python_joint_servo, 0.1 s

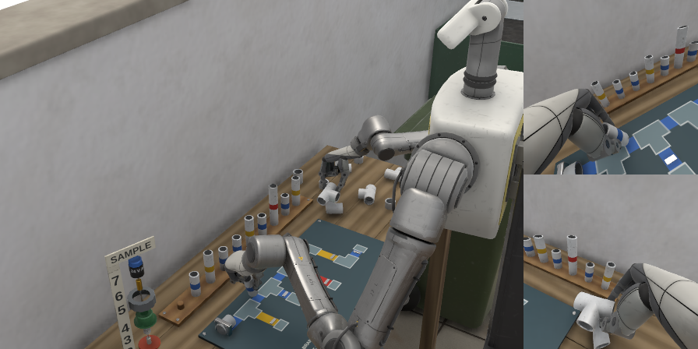R joints -6 50 -23 120 27 -50 54, 504 -334 96, 4 34 -94, 99 -11 0, 18, tips 14 25 134, 16 69 135, 7 48 68, -11 46 60. L joints 9 33 -37 115 19 -63 43, 538 158 78, -4 -24 -97, -98 19 0, 11, tips 15 -31 134, 16 -68 135, 7 -48 67, -11 -47 60. Torso joints 922. Base. Camera -135 1336 1245, 40 -75 -52, -89 -45 -4
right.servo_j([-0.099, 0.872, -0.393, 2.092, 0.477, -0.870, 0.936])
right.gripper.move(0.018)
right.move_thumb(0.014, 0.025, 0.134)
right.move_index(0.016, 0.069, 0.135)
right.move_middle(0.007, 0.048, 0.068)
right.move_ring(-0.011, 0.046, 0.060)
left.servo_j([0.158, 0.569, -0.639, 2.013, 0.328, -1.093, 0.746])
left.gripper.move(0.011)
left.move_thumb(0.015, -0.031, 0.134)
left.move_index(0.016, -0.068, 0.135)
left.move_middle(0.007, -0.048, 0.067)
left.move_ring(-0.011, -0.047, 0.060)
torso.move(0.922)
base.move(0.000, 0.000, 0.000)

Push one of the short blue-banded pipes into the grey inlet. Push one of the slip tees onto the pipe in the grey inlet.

right.servo_j([-0.021, 0.767, -0.454, 2.085, 0.380, -0.962, 0.976])
right.gripper.move(0.002)
right.move_thumb(0.014, 0.040, 0.131)
right.move_index(0.018, 0.055, 0.131)
left.servo_j([0.116, 0.555, -0.626, 1.997, 0.295, -1.061, 0.767])
left.gripper.move(0.000)
left.move_thumb(0.015, -0.045, 0.131)
left.move_index(0.019, -0.054, 0.130)
